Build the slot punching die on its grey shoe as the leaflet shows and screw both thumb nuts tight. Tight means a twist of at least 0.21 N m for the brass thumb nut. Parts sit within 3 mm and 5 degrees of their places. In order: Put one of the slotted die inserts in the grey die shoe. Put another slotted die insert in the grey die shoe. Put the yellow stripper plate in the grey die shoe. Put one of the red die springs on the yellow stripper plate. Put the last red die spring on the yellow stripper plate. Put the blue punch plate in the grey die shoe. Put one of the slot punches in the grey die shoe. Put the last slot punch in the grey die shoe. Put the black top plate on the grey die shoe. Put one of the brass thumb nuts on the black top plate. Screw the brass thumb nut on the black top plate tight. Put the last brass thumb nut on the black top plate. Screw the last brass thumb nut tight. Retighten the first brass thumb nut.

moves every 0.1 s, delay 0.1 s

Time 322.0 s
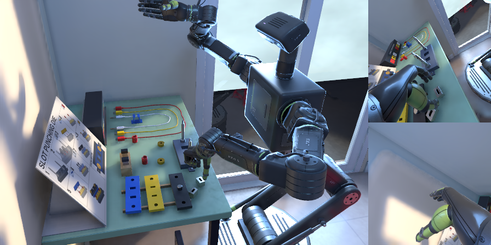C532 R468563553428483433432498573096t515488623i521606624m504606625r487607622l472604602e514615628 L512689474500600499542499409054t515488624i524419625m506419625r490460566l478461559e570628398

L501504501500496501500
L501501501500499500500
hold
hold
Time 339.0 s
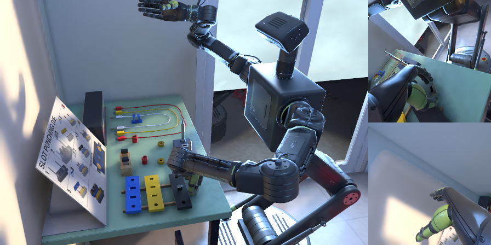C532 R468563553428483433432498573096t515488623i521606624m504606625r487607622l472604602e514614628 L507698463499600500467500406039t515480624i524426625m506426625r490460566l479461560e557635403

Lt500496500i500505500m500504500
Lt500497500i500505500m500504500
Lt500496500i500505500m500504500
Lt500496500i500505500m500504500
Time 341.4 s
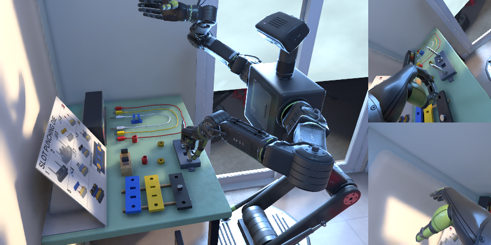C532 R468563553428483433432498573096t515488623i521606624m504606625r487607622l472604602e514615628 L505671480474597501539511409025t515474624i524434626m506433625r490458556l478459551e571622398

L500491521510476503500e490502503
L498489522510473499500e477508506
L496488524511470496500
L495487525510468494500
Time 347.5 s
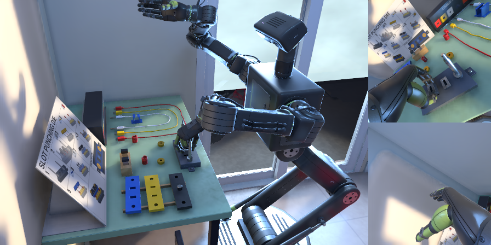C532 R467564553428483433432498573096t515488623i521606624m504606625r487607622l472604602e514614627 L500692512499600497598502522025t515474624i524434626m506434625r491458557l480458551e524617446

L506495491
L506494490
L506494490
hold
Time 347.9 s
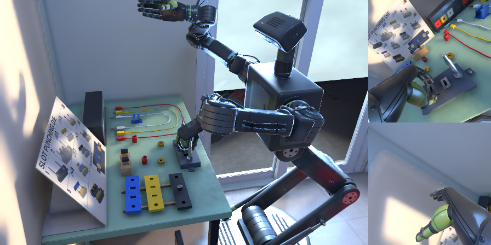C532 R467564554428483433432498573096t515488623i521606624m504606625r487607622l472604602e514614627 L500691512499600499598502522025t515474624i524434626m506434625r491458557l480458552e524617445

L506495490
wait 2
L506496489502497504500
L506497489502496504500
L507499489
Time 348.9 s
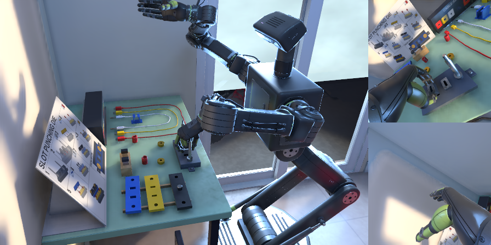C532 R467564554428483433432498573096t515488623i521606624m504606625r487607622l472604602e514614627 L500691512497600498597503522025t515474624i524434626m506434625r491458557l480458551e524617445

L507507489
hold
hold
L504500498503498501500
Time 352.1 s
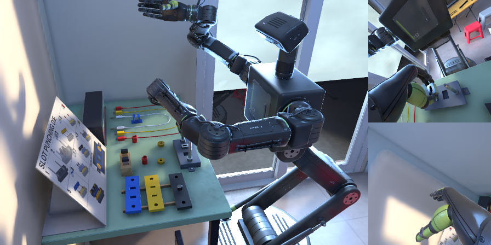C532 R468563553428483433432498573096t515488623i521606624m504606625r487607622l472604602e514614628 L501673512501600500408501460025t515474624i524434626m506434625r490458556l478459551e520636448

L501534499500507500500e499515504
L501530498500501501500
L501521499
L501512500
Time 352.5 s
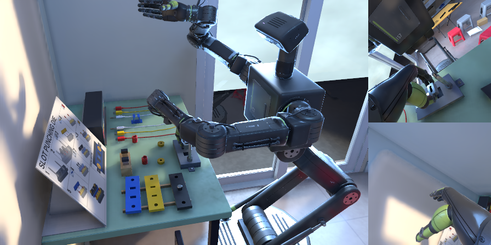C532 R467564553428483433432498573096t515488623i521606624m504606625r487607622l472604602e514614628 L501686512501600500402501478025t515474624i524434626m506434625r490458556l478459551e519640451

L501506500
hold
L501500499
hold
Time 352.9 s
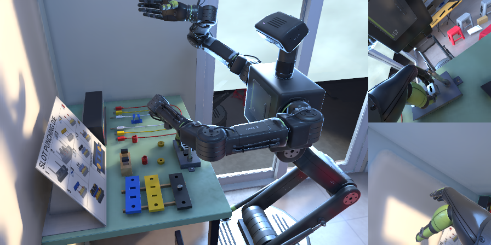C532 R468564553428483433432498573096t515488623i521606624m504606625r487607622l472604602e514614628 L501690512501600500402501478025t515474624i524434626m506434625r490458556l478459551e519642451

hold
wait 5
L502500499501500500500
L502503499
L501504499
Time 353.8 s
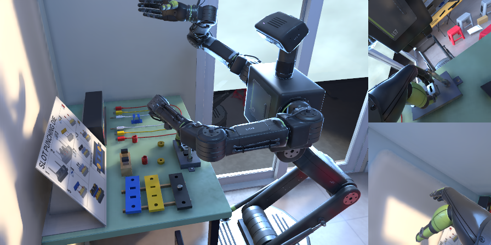C532 R468564553428483433432498573096t515488623i521606624m504606625r487607622l472604602e514614628 L501691512501600500402501478025t515474624i524434626m506434625r490458556l478459551e519643451

L501504499
L501504500
L501504500
L501503499
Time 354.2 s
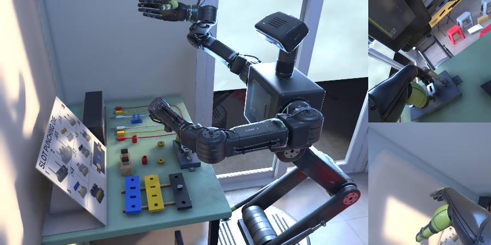C532 R468564553428483433432498573096t515488623i521606624m504606625r487607622l472604602e514614628 L501693512501600501402501478025t515474624i524434626m506434625r490458556l478459551e519644451

L501504498
hold
L501502498
hold
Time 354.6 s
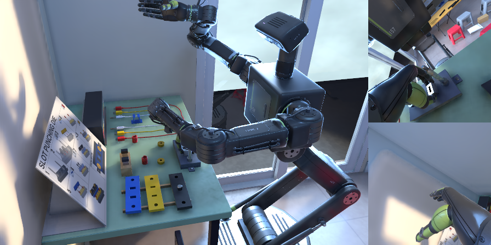C532 R468564553428483433432498573096t515488623i521606624m504606625r487607622l472604602e514614628 L501694512501600501402501478025t514474624i524434625m506433625r490458556l478459551e519645451

hold
L501499498
L501497498501500500500
L501496498504499501500
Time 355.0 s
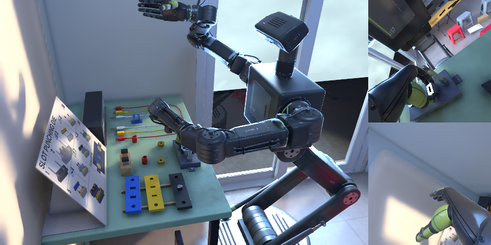C532 R468564553428483433432498573096t515488623i521606624m504606625r487607622l472604602e514614628 L501694512501600501402501478025t514474624i524434625m506433625r490458556l478459551e519645451

L502496498506498502500
L502496498507498503500
L501497499507498503500
L501499499
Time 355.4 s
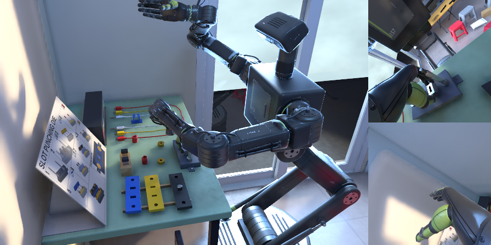C532 R468564553428483433432498573096t515488623i521606624m504606625r487607622l472604602e514614628 L501693512498600508403500476025t515474624i524434626m506434625r490458556l478459551e521646446

hold
L501499500501500500500
hold
hold
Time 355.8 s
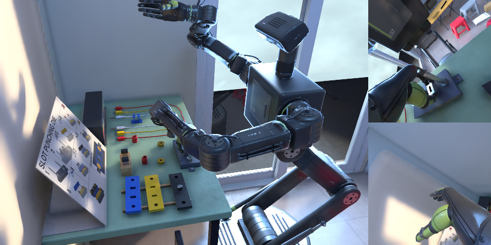C532 R468564553428483433432498573096t515488623i521606624m504606625r487607622l472604602e514614628 L501693512496599512403499475025t515474624i524434626m506434625r490458556l478459551e521646445

L501498499
hold
L501498500500501501500
L501498500501501502500
L501499500e500496499
L501500499
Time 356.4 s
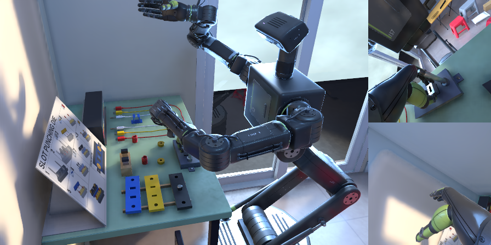C532 R468564553428483433432498573096t515488623i521606624m504606625r487607622l472604602e514614628 L501692512495599513403498476025t515474624i524434626m506434625r490458556l478459551e522646444

L501501499500501500500
L502503499
L502503499
L501502499
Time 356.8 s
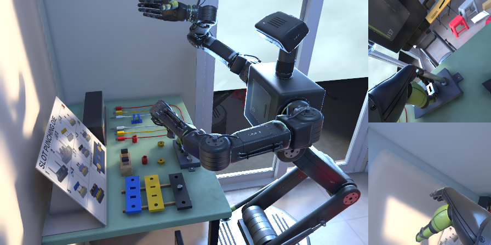C532 R468564553428483433432498573096t515488623i521606624m504606625r487607622l472604602e514614628 L501693512495599513403498477025t515474624i524434626m506433625r490458556l478459551e522646444

hold
hold
hold
L501498499t501493498i499504499m500503499
L501496499t499500500i500501500m500501500
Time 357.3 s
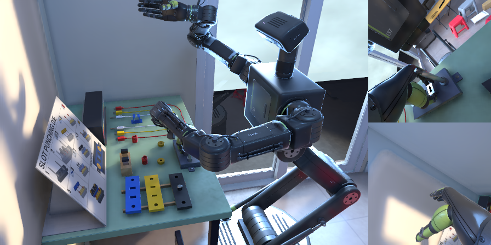C532 R468564553428483433432498573096t515488623i521606624m504606625r487607622l472604602e514614628 L501694512495599513403498477025t515474624i524434626m506433625r490458556l478459551e522646444

L501495499t500502500i500498500m500498500
L501493499t500504500i500496500m500496500
L501482499t500509500i500488500m500489500r500501502l500501501
L501468499t500515500i500483500m500484500l500501504
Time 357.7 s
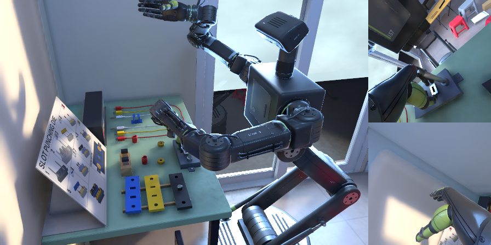C532 R468564553428483433432498573096t515488623i521606624m504606625r487607622l472604602e514614628 L501692512495599513403498477033t515478624i524431626m506430625r490458556l478459551e521646444

L501454499500499500500t500511500i500488500m500488500r500501506l500501503e498476501
L501446498500496500500r500501504l501501505e499470501
L497451491500486499500l501501504e505476489
L493464484500474498500r500500502l501501504e510483478
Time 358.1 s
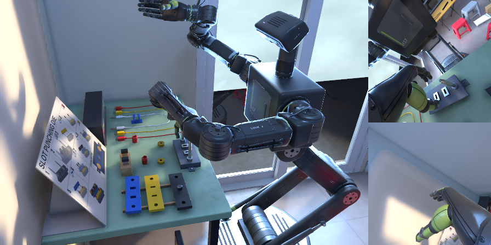C532 R468564553428483433432498573096t515488623i521606624m504606625r487607622l472604602e514614628 L501672511494599513404498472059t515490624i524416626m506416625r490460562l478460556e521636444

L491480479502467500500r500500502l500500502e516491466
L491492479503466503500r500500502e522498459
L492500479505466505500r500500502l500500501e526503457
L492504480506465506500r500500502
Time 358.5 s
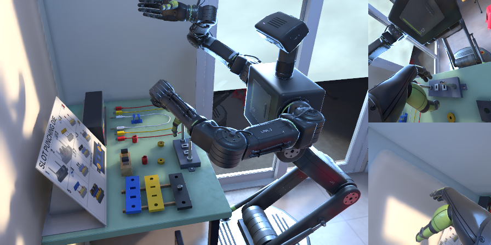C532 R468563553428483433432498573096t515488623i521606624m504606625r487607622l472604602e514614628 L496665503487598512428499431059t515491624i524416626m506416625r490460564l478461559e528632431

L491506480506466506500
L491506479506466505500
L491507479507466503500e533502469
L490507479508465502500
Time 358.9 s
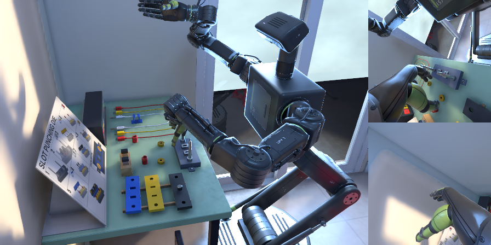C532 R468564553428483433432498573096t515488623i521606624m504606625r487607622l472604602e514614628 L491667494473596510472502404059t515491624i524416626m506416625r490460566l479461560e541634414

L490506480508466501500
L490505480508466500500
L490506480507465499500
L489506480507465499500
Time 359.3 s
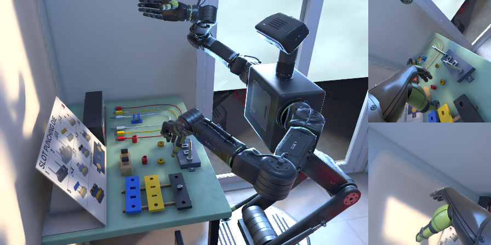C532 R468563553428483433432498573096t515488623i521606624m504606625r487607622l472604602e514615627 L486671485468595506523514404059t515491624i524416626m506416625r490460566l479461560e554635404

L489506480508465498500
L489506480508466498500
L489506480507466495500
L488505481506466491500
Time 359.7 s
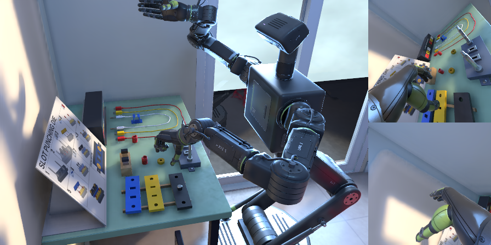C532 R468563553428483433432498573096t515488623i521606624m504606625r487607622l472604602e514615627 L482674476470595500568522430059t515491624i524416626m506416625r490460566l479461560e561634400

L488505481505466489500e488494507
L488506481504466488500
L488506481502466489500
L488509482501467490500
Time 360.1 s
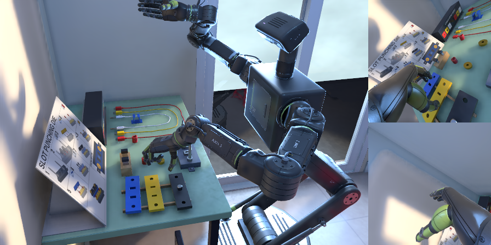C532 R468563553428483433432498573096t515488623i521606624m504606625r487607622l472604602e514614628 L477677467486599497596512473059t515491624i524416626m506416625r490460566l479461560e557633402

L489514482500468495500
L491520484500471499500
L495524490500481500500
L499524496500492500500e495508503
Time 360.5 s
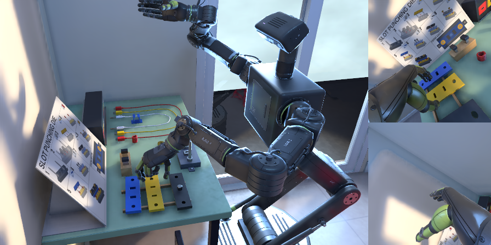C532 R468564553428483433432498573096t515488623i521606624m504606625r487607622l472604602e514615628 L472684460495600495598506517059t515491624i524416626m506416625r490460566l479461560e550635407

L501517498499497500500
L501507499
hold
L501500500
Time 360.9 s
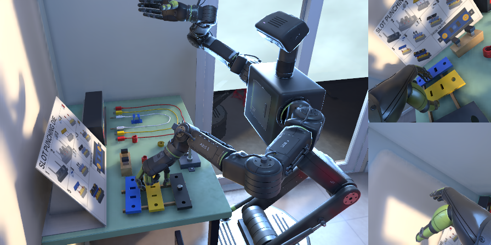C532 R468564553428483433432498573096t515488623i521606624m504606625r487607622l472604602e514614628 L472690459495600494597506521059t515491624i524416626m506416625r490460566l479461560e548637408

hold
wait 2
L501504500
L501509500500501500500
L500512500
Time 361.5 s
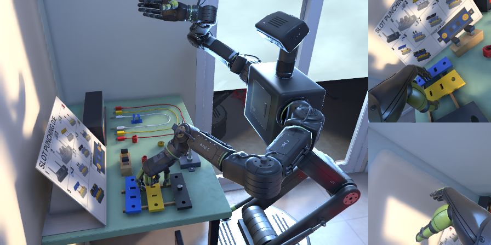C532 R468564553428483433432498573096t515488623i521606624m504606625r487607622l472604602e514614628 L472691459495600493598506521059t515491624i524416626m506416625r490460566l479461560e548638408

L500511500
L501508501
L501505500
hold
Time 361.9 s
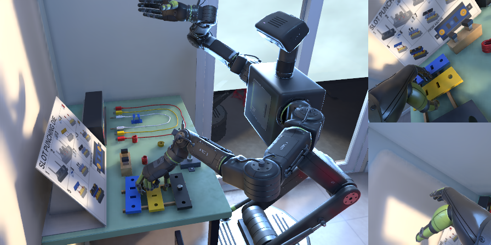C532 R468564553428483433432498573096t515488623i521606624m504606625r487607622l472604602e514614628 L472696459495600493598506520059t515491624i524416626m506416625r490460566l479461560e548640408

L501501500
hold
hold
hold
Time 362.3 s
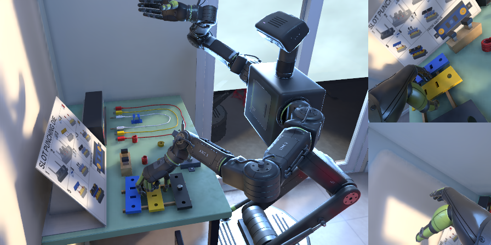C532 R468564553428483433432498573096t515488623i521606624m504606625r487607622l472604602e514614628 L472697459495600494598506520059t515491624i524416626m506416625r490460566l479461560e548641408

L502501500t500495500i500504500m500505500
L502502500
L501502499t500495500i500504500m500505500
Lt500496500i499500500m500499500
Lt500496500m500499500
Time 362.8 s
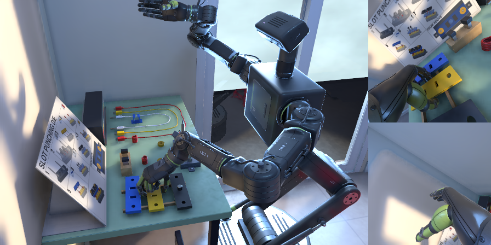C532 R468564553428483433432498573096t515488623i521606624m504606625r487607622l472604602e514614628 L472698459495600494598506520052t515486624i524419626m506419625r490460566l479461560e548641408

L502499500t500496500
Lt500496500
Lt500496500
Lt500500499m500501500
Lt501485497i500508499m500508498r500500499l500500499
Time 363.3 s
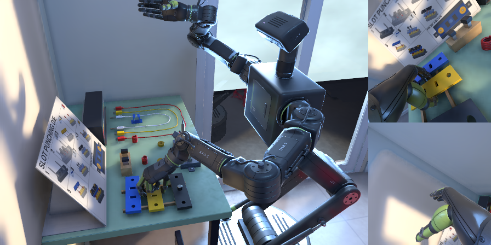C532 R468564553428483433432498573096t515488623i521606624m504606625r487607622l472604602e514614628 L472698459495600493598506520048t515481624i523418626m506418625r490460566l479461560e548641408

Lt502470491i499516497m500516496r500500497l501500497
Lt504460485i498521496m499521494
Lr500500497l501499497
Lt504460485i498522496m499522494r500500497l501500497
L500497500r500500497l500500498
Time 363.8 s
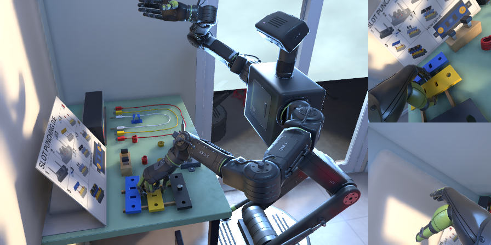C532 R468564553428483433432498573096t515488623i521606624m504606625r487607622l472604602e514614628 L472698459495600493598506520044t515479624i523420625m506420625r490460562l479460556e548641408

L501488500r500500497l500500498
L502477501
Re500500499 L504463506t504459484i499521496m500520494r500499497l500499498e499482501
L507454514500500502500e497477503
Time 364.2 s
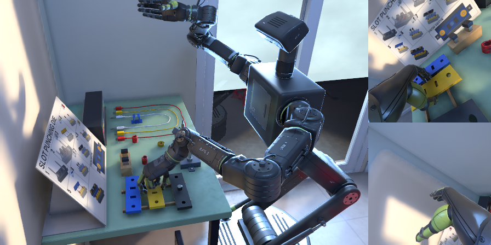C532 R467564553428483433432498573096t515488623i521606624m504606625r487607622l472604602e514614628 L473693459496600494598506521044t515479624i523421625m505421625r490460559l479460554e549640408

L514456524500500509500
L520464533500500516500r499499499l500499499
L524472540501500517500
L525476544502501514500
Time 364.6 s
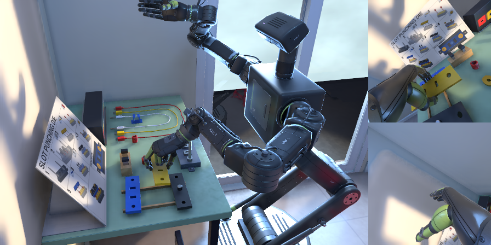C532 R468563553428483433432498573096t515488623i521606624m504606625r487607622l472604602e514614628 L478677470480598493596521520044t515479624i523421625m506421625r490459557l478459552e548633409

L525478546503501508500r500498499l500499499e476491523
L524478546503500502500e472486530
L524477547503500499500e471483536
L523478546503500496500e473482540
